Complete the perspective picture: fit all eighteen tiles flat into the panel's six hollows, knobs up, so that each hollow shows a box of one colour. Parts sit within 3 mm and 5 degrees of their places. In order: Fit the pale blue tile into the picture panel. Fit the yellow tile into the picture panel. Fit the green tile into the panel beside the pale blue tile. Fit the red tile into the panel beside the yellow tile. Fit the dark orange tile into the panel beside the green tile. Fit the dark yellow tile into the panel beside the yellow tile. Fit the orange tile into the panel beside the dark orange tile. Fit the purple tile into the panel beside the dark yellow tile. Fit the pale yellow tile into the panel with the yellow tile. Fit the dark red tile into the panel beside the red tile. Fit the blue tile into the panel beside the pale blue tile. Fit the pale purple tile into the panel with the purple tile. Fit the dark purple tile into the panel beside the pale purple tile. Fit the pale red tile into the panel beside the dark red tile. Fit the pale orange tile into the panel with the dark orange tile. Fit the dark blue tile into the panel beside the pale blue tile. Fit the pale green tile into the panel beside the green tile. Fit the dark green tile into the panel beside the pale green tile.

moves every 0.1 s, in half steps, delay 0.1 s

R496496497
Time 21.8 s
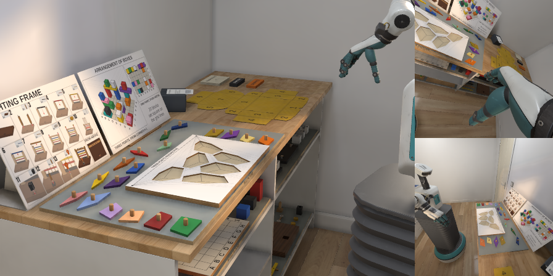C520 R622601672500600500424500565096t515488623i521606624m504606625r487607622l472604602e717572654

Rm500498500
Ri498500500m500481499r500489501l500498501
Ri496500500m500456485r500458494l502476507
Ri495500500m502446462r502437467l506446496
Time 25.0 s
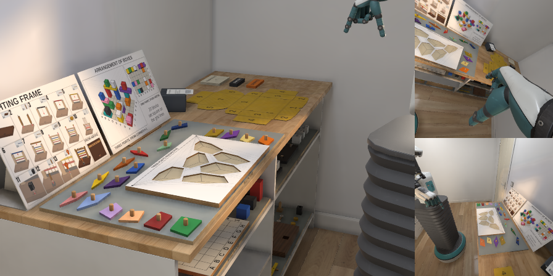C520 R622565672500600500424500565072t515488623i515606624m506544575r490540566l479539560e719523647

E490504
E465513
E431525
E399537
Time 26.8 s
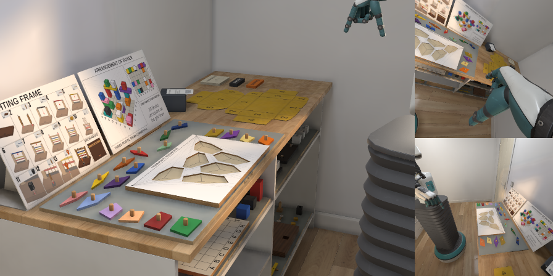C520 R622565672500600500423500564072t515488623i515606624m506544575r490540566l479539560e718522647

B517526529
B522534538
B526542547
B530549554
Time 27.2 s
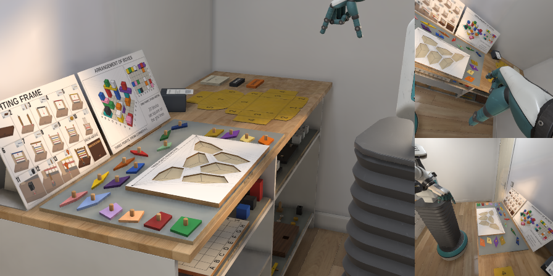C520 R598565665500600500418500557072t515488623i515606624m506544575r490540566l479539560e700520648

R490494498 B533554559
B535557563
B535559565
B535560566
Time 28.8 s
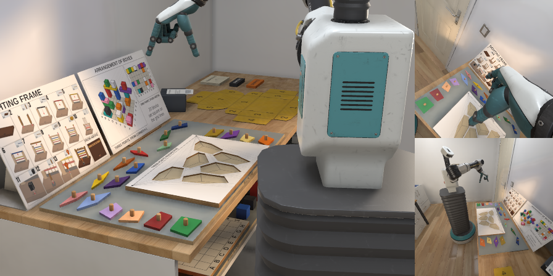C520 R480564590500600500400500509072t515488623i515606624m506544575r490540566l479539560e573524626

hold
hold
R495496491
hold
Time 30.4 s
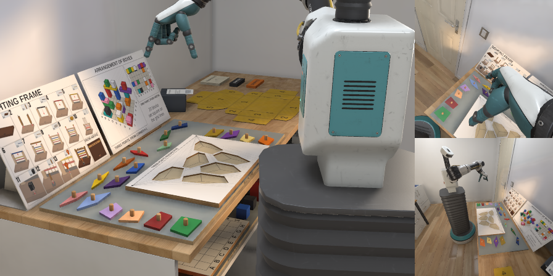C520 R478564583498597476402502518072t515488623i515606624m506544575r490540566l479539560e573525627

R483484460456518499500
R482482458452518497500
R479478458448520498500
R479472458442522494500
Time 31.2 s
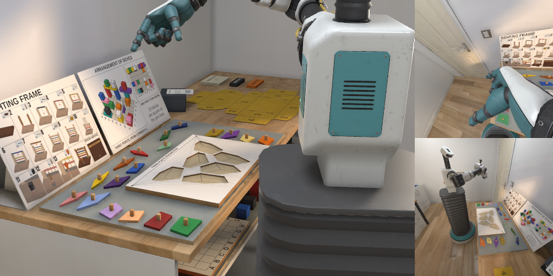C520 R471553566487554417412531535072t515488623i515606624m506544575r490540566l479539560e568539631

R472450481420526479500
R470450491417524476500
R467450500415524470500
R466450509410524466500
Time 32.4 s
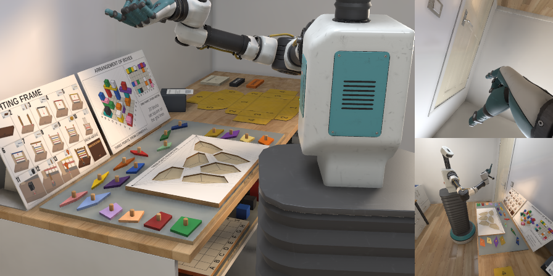C520 R448529584430434472470563429072t515488623i515606624m506544575r490540566l479539560e560575629

R458542566389498450500
R460554562388496451500
R462564558383492452500
R464570554380490454500
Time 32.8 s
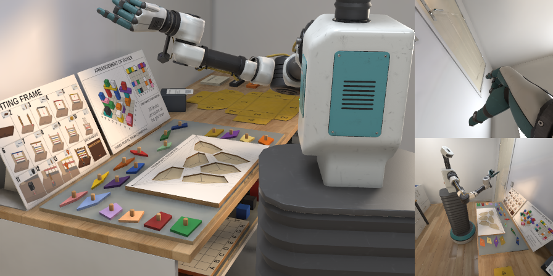C520 R440540600410459515484499401072t515488623i515606624m506544575r490540566l479539560e559588624

R463564557380494457500
R462558571398508461500
R462558594436528461500
R471566615477542457500
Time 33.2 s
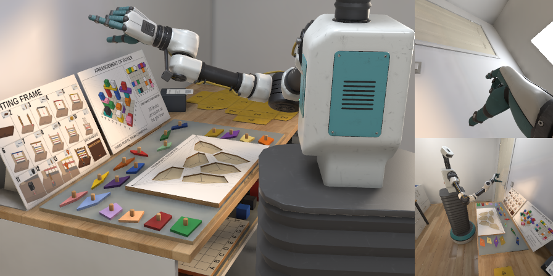C520 R432556615405506529474435428072t515488623i515606624m506544575r490540566l479539560e557598618

R485574624500544452500
R503578620506540447500
R517578609510536444500
R532580599510532441500
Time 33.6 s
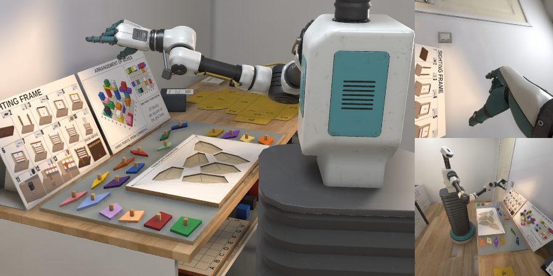C520 R430573641425538554435449444072t515488623i515606624m506544575r490540566l479539560e557593621

R544578585509526440500
R555572574504520441500
R562566563503514442500
R569562552500510442500
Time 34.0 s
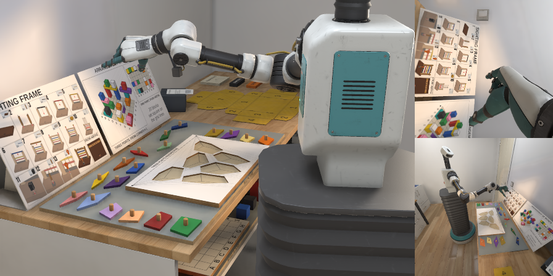C520 R441591659456560566412484456072t515488623i515606624m506544575r490540566l479539560e558586625

R571560541495508445500
R559564533481514456500
R532570518467522478500
R502570499459526494500
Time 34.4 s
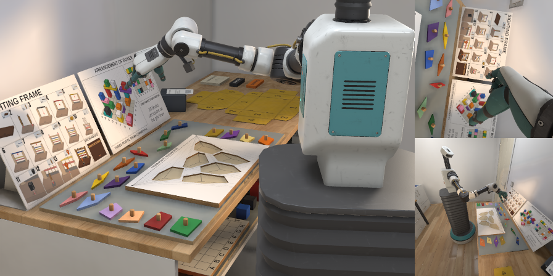C520 R455606668485577562408512463072t515488623i515606624m506544575r490540566l479539560e559581627

R485564487460524501500
R479558476463522501500
R475554469466520502500
R473550463467518500500
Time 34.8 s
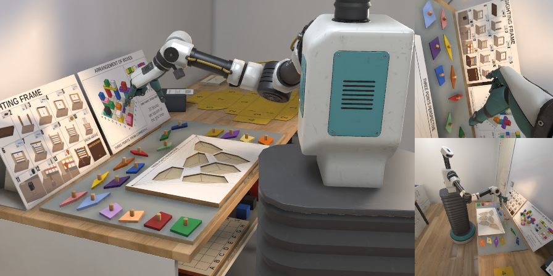C520 R452620664493591540403503477072t515488623i515606624m506544575r490540566l479539560e550591621

R473544460470514501500
R474540457472512499500
R474536457476510499500
R474528457478508497500
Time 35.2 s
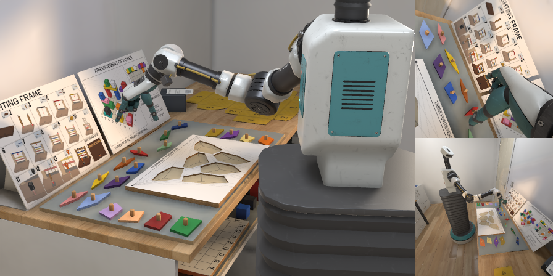C520 R446630655497598520401499486072t515488623i515606624m506544575r490540566l479539560e541598614

R477524457480506498500
R480518462483504498500
R484514467486504498500
R488510471489502499500
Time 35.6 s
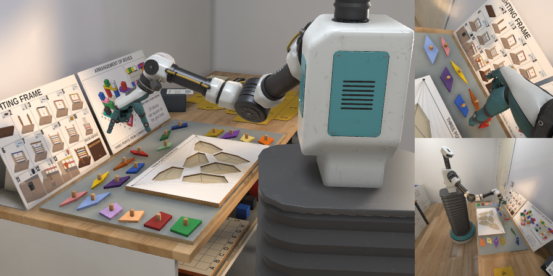C520 R441636647499600506400500490072t515488623i515606624m506544575r490540566l479539560e534601609

R489506476490502500500
R494504482
R499500488497500500500
R501498494499500498500
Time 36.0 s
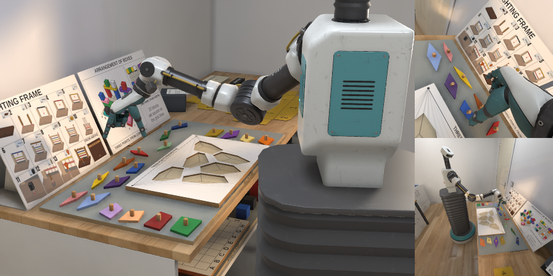C520 R439638643500600501400500492072t515488623i515606624m506544575r490540566l479539560e531602607

hold
hold
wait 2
R502494496
R503492495
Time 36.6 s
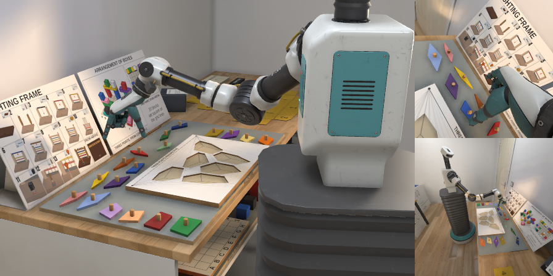C520 R439638643500600500400500492072t515488623i515606624m506544575r490540566l479539560e531602606

R503492495
hold
hold
R501498489500496500500t500505501i500495501
R496502478500494500500t500512502i500489502
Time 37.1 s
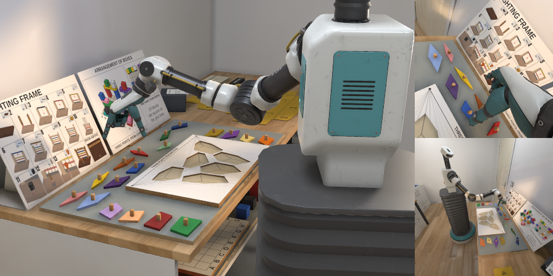C520 R439637642500600500400500492072t515488623i515606624m506544575r490540566l479539560e531602607

R490508465500490500500t500514501i500487501
R488512459500486500500t500512500i500487500
R487512454501484502500t500510500i500489500
R487512454501484502500t500512500i500488500
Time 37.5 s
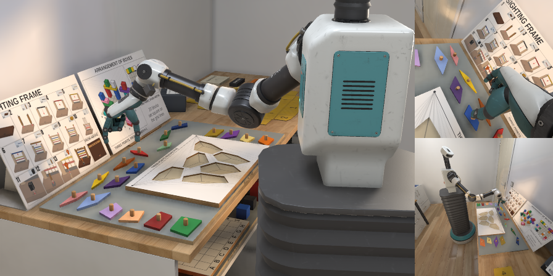C520 R437640636500600500401500485049t515503625i515590625m506544575r490540566l479539560e529604604

R486514453500484500500t500513500i500488500
R486514453498486501500t500510500i500488500
R486512453498486501500t500509500i500493500
R487512454500484500500t500508500i500495500
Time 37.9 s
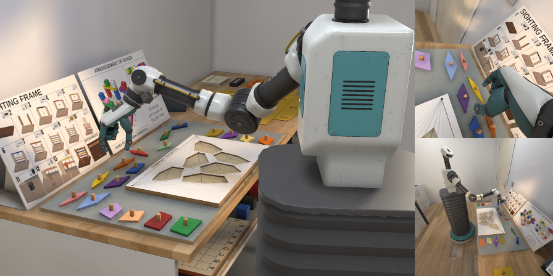C520 R434643627500600500403500474028t515517625i515575625m506544575r490540566l479539560e527607599

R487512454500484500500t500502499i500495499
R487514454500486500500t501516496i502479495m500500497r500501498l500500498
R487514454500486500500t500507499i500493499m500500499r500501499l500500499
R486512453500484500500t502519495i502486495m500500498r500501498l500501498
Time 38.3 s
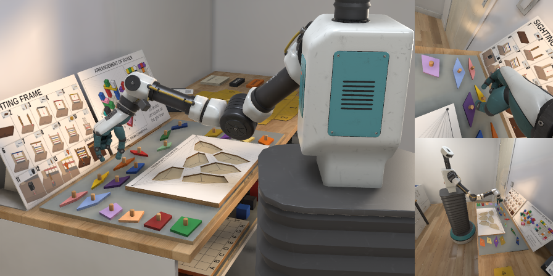C520 R431647618500600500407500464013t515526624i516564624m506544574r490540566l478539559e523608594

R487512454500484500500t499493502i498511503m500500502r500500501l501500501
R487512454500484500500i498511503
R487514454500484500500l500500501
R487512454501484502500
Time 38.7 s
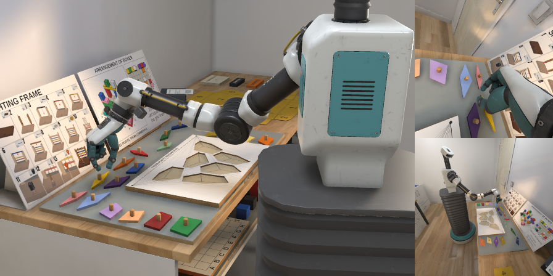C520 R428650609500600500412500453010t515529624i516565625m506544574r490540566l479539559e519609589

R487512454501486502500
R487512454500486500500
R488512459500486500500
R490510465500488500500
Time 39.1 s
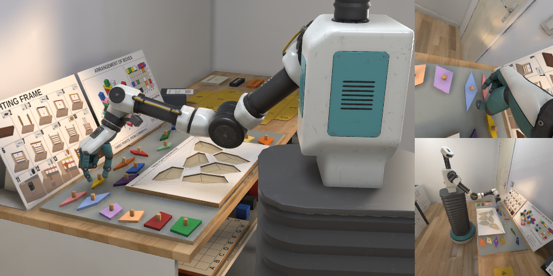C520 R425653600500600500417500444017t515525625i515569626m506544575r490540566l478539559e515610583

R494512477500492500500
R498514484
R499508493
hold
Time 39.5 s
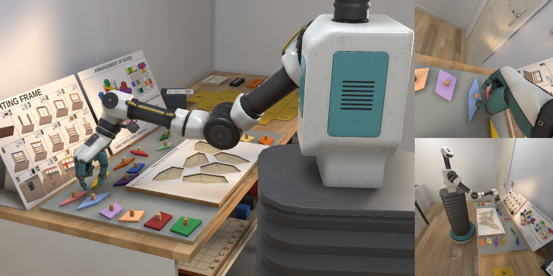C520 R423657595500600500421500439017t515524625i515569626m506544575r490540566l478539559e513609580

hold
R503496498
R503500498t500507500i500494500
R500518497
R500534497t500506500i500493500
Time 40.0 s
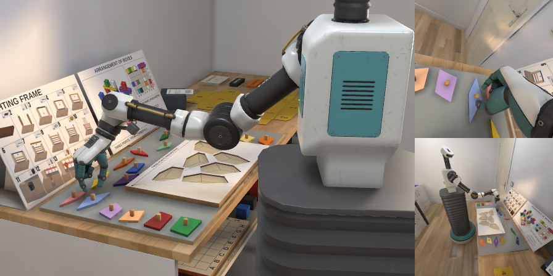C520 R423658595500600500421500439015t515526625i515568626m506544575r490540566l478539559e513609580

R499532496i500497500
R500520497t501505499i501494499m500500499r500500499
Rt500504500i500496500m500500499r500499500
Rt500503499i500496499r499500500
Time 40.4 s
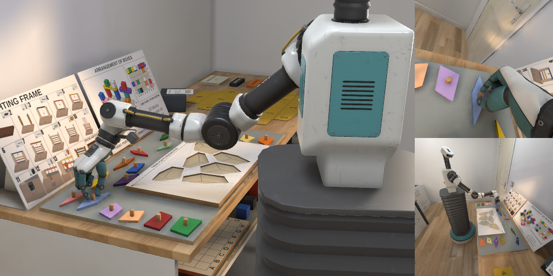C520 R422664595500600500421500439005t515532624i515560626m506544574r490540566l478539559e511609579

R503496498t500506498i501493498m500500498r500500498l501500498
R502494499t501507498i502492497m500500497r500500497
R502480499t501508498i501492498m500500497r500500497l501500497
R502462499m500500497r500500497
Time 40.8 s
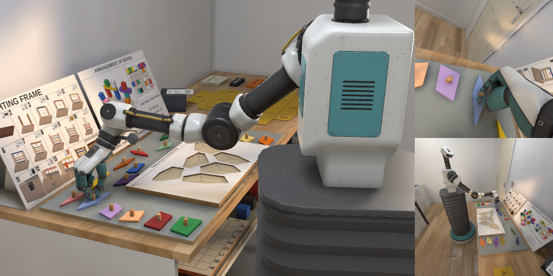C520 R422664595500600500421500439001t515535624i516557625m506544572r490540564l479539558e511609579

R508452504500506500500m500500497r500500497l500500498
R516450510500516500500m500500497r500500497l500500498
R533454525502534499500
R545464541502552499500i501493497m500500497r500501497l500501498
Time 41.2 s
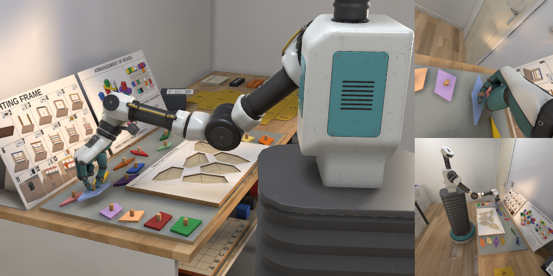C520 R423656596500600500418500443001t515535624i516557626m506544568r490540560l479540555e515611580

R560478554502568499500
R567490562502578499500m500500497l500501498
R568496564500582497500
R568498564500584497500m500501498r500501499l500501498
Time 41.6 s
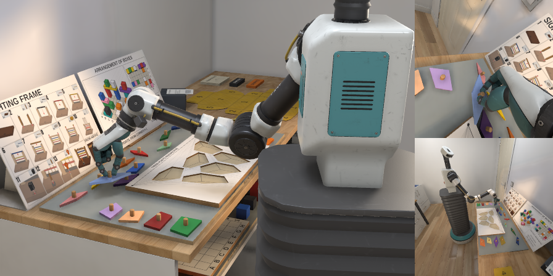C520 R434652607501600501401501484001t515535624i516557625m506544565r490541558l478541553e531619586

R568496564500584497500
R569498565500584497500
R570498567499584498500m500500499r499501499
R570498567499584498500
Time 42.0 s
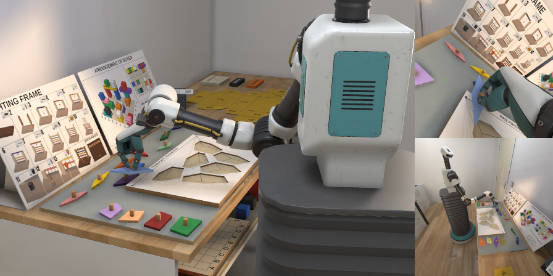C520 R448652620503600499409503542001t515535624i516557625m506545564r490542557l478542551e544622590

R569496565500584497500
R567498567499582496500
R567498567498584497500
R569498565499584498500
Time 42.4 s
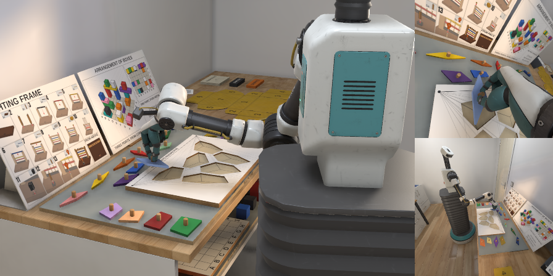C520 R462652634502600497448504585001t515535624i516557625m506545563r490542556l478542551e551621594

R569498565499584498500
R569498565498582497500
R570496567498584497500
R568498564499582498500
